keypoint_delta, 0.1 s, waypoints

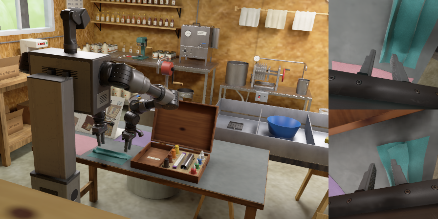R -178 873 1751, -11 99 0, -35 -4 -94, 33. L -355 874 1813, 9 99 -6, -34 -3 -94, 34. Base. Camera 924, 2 32 95, 100 -6 0

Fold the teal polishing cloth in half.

R499512501501500501501500501 L505511500498500502498500502 B500500500
